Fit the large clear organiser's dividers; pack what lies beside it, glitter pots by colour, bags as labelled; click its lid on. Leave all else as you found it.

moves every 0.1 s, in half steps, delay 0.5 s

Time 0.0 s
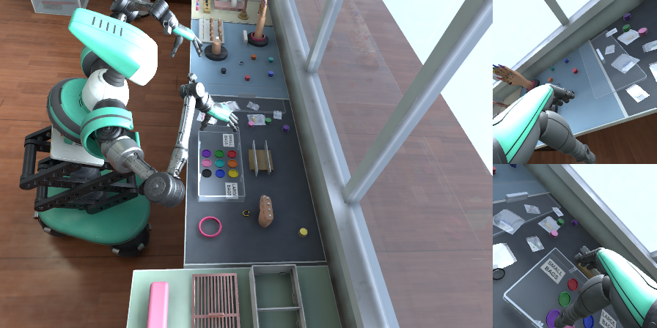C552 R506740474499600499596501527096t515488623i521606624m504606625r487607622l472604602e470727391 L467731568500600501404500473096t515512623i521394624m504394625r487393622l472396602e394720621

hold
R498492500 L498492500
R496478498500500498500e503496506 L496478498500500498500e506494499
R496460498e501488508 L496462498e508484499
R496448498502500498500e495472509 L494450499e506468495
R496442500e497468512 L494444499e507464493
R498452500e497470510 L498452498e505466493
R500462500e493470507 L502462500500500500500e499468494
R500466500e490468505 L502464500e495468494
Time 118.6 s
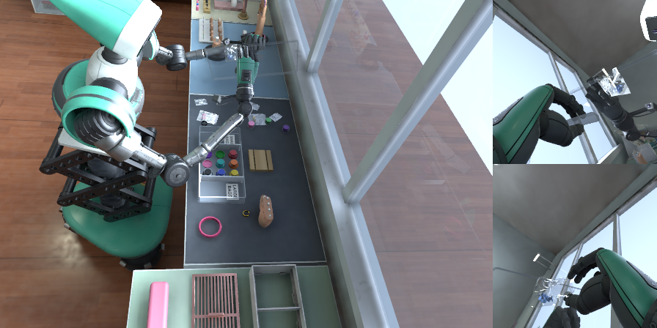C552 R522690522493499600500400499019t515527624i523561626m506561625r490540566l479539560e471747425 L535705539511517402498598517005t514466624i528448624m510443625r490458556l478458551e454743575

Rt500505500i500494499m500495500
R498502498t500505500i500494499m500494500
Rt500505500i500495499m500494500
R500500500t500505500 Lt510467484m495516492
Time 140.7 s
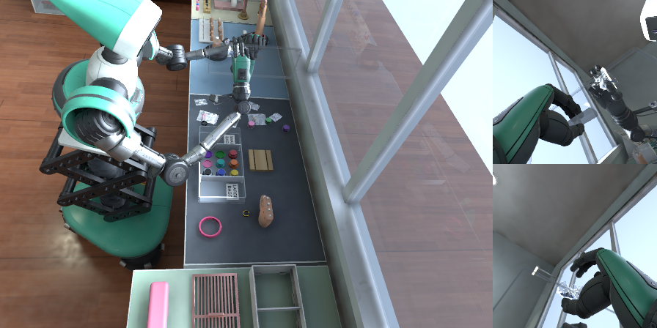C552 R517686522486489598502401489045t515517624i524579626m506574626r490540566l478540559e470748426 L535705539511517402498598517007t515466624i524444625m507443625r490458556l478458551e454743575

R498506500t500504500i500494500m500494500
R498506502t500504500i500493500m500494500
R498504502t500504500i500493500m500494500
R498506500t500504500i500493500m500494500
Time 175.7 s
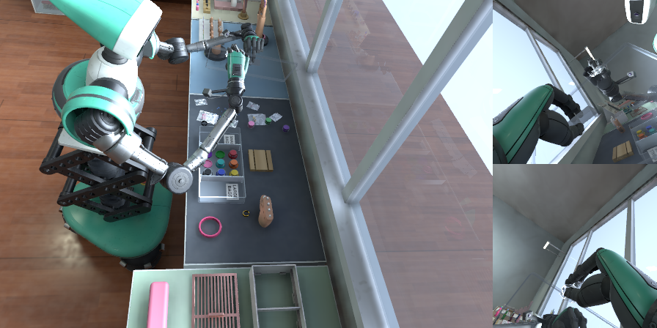C552 R513693526492519598503402520000t517533626i523547625m507546625r490543556l478542551e475742411 L534715548509548413495588547007t515465624i524443625m506443625r490458556l478458551e455736582

R497544510476506500500 L496524520528500501500e498476516
R497546512474506500500 L498526520528500501500e499480512
R497546512474506500500 L498524520528502501500e501480512
R497546512474506500500 L496526520526502502500
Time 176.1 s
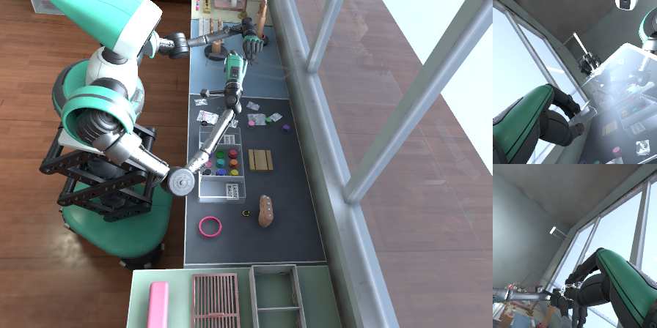C552 R513701527495533594504406533000t517533626i523547625m507546625r490543556l478542551e477739407 L534720551508561421494579561007t515465624i524443625m506443625r490458556l478458551e455733584

R499546512474506500500 L498524520526500502500
R499546514476506500500 L498524520526500502500
R498546516476506500500 L498524520526502502500
R496546516476506500500 L498524520526502502500
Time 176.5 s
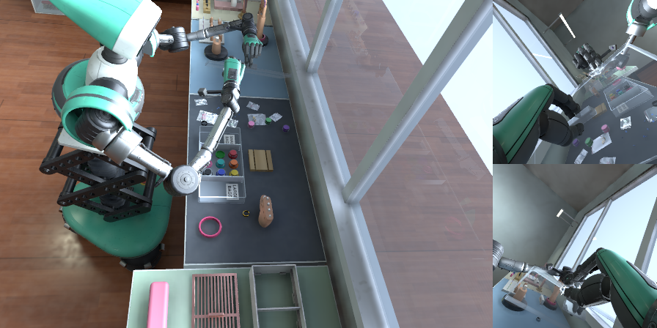C552 R513711530499549587506413549000t517533626i523547625m507547625r490543556l478542551e481730403 L533726556507575434493566575007t515465624i524443625m506443625r490458556l478458551e454728588

R497546514476506500500 L498524518526500502500
R499548514476506500500 L498524518526500502500
R499546514476506500500 L498522518524500502500
R497544514476506500500 L498520518524500500500
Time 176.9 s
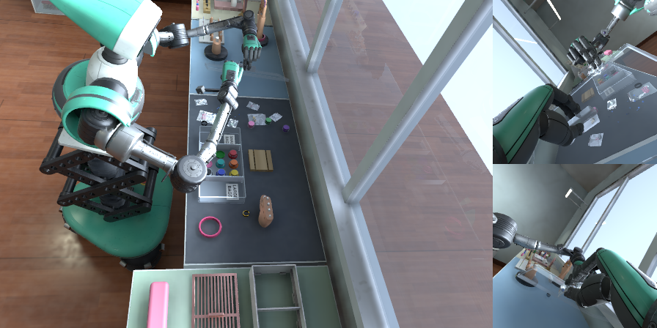C552 R512722533501564577509423563000t517533626i523547625m507547625r490543556l478542551e487717401 L533733561505586450493551586007t515465624i524443625m506443625r490458556l478458551e454725590

R499542514478506500500 L500520516522502500500
R499540514480506500500 L500518516522502500500
R499540514480504500500i497489495 L500518516520500502500
R499538514480504498500 L500516516520500500500t496485495i499508498
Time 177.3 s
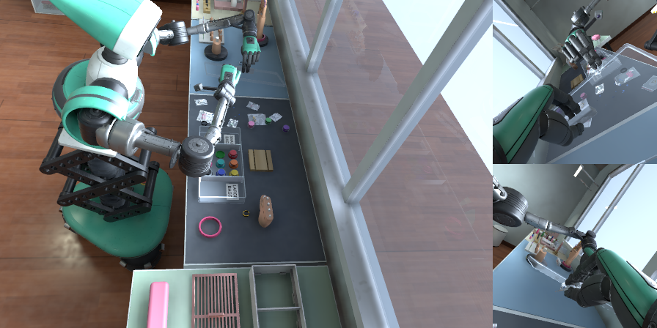C552 R512733537504577564512436576000t517534626i523548625m508548625r490543556l478542551e492695409 L532740566503595468493532595007t515465624i524443626m506443625r490458556l478458551e454722591

R499534512482504500500m497487493 L499514514518500500500
R499530512484504500500t502529489 L499512512516500500500
R499530510486504499500i495491496 L499512510516500500500
R499524510488504499500 L499510510514500499500
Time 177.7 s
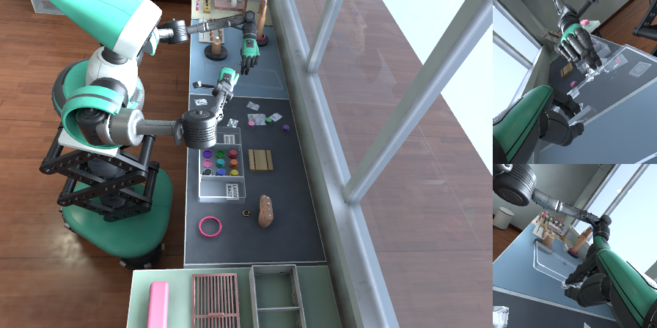C552 R511741541505585553515447583000t516534626i523548625m508549626r490543556l478542551e492683418 L532744569502598482494518598007t515464624i524442626m506443625r490458556l478458551e454722592

R500514504 L499504506508500499500
R500506500496502500500t504527489
hold
hold
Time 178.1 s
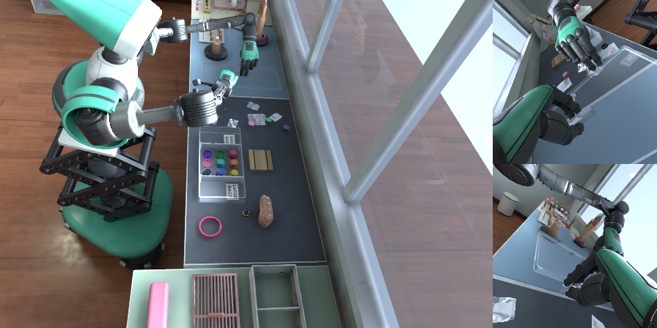C552 R511749544506590542517457589000t514536625i526546624m506550627r490543556l478542551e490676430 L531748572501600494493506600007t515464624i524442626m506443625r490458556l478458551e453721592

L500496502
hold
hold
hold
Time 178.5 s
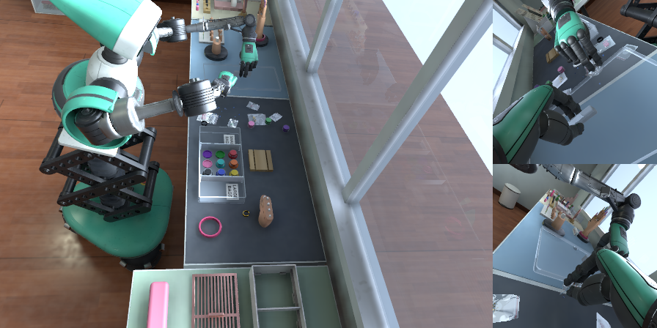C552 R511752546507592538518462591000t514537625i526547625m505551627r490543556l478542551e488674436 L531750574501600500493500600007t515465624i524442626m506443625r490458556l478458551e453721593

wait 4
Lt497485495i498509497
hold
hold
hold
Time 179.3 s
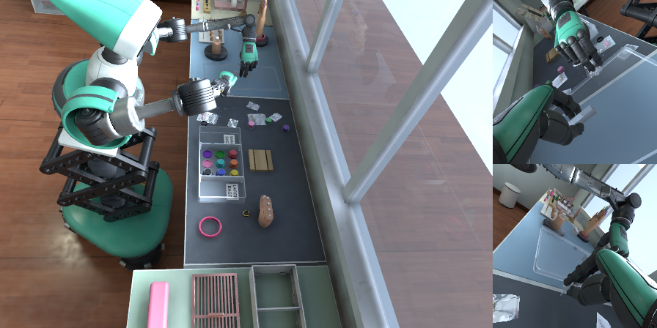C552 R511752546507592537518462591000t514537625i526547625m505551627r490543556l478542551e488673436 L531750574501600500493500600007t515465624i524442626m506443625r490458556l478458551e453721593

hold
hold
Rm500484491
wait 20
Lt497485494i499510496m499508496
hold
hold
hold
hold
hold
hold
R499496494
R499492494
R499490492
R497490492498500500500 Lm500507497
R499490492
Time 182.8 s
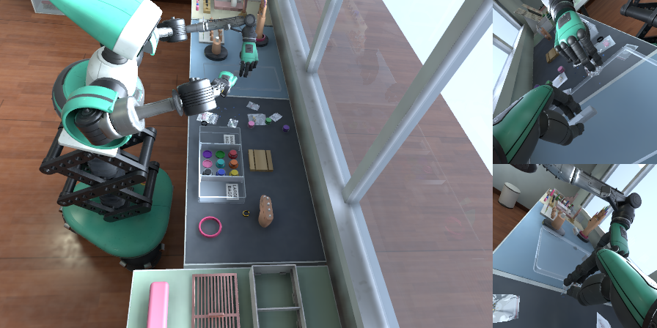C552 R511752546507592537519462591000t513538625i526547625m505552628r490543556l478542551e488673436 L531750574501600500493500600007t515465624i525443626m506443625r490458556l478458551e453721593

R499492492
R499490492
R499490492
hold
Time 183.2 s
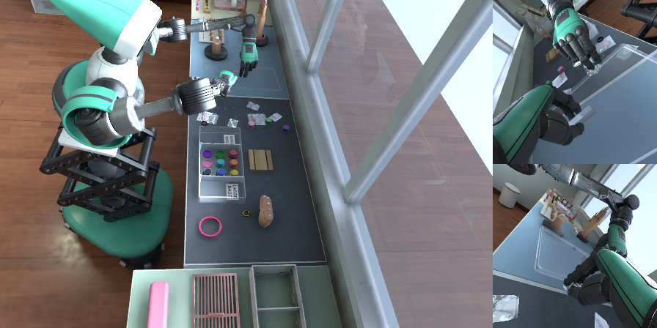C552 R511751545507592537518462591000t513538625i526547625m505552628r490543556l478542551e488672436 L531750574501600500493500600007t515465624i525442626m506443625r490458556l478458551e453721593

hold
hold
hold
hold
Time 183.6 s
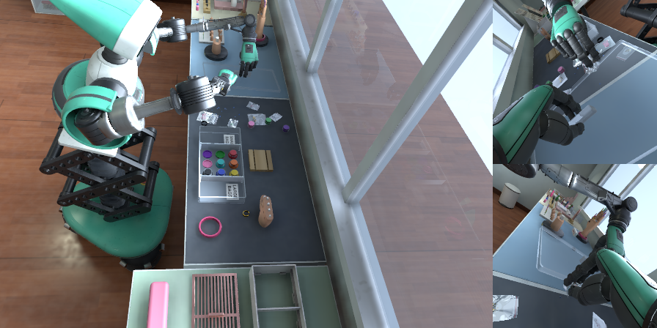C552 R510749544507593537518462591000t513538625i526547625m505552628r490543556l478542551e487670435 L531750573501600500493500600007t516465624i525442626m507443625r490458556l478458551e453721593

hold
hold
hold
hold
hold
hold
hold
hold
hold
Li497511496
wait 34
Li498512496m499506498
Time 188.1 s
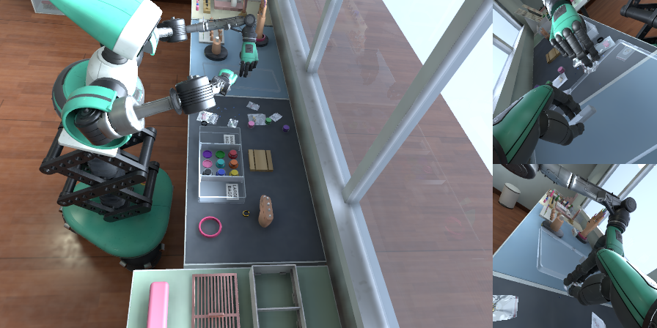C552 R510748544507593537518462591000t513539624i526547625m505554629r490543556l478542551e487670434 L531750573501600500493500600007t516465624i524442626m507443625r490458556l478458551e453721593

hold
L500496502
hold
hold
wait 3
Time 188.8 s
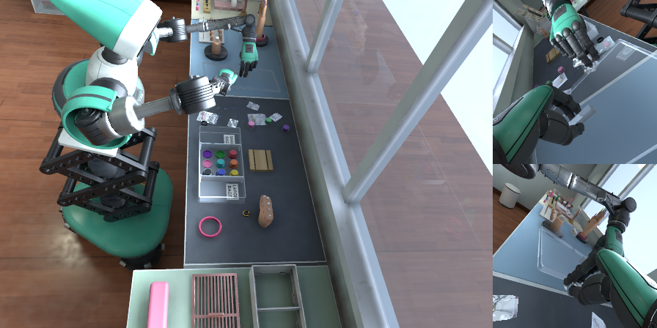C552 R510748544507593537518462591000t513539624i526547625m505554629r490543556l478542551e487670434 L531750573501600500493500600007t516465624i525442626m506443626r490458556l478458551e453721593

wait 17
Lt495485495m500506497
hold
hold
hold
hold
hold
hold
hold
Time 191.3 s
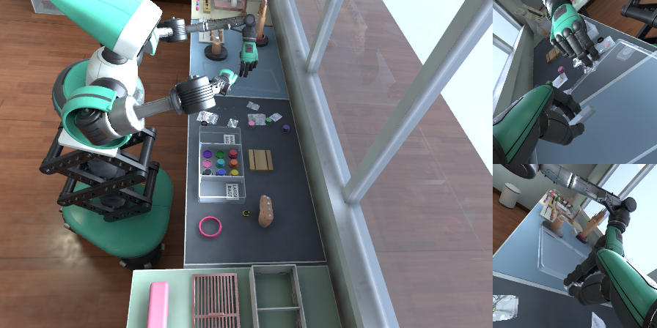C552 R510748544507593537518462591000t513540624i526547625m505554629r490543556l478542551e487670434 L531750573501600500493500600007t515465624i525442626m506443626r490458556l478458551e453721593

hold
hold
hold
hold
hold
Lt496485494i497513495
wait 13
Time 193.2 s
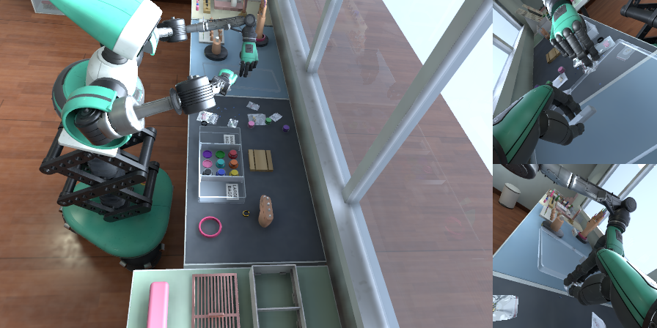C552 R510748544507593537518462591000t513540624i526547625m505554629r490543556l478542551e487670434 L531750573501600500493500600007t515465624i524442626m506443625r490458556l478458551e453721593

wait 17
B496501500
B485505500
R496498496 B470510500
B457514501
B451515502
B451515501
B459513500
B472509500
B488504501
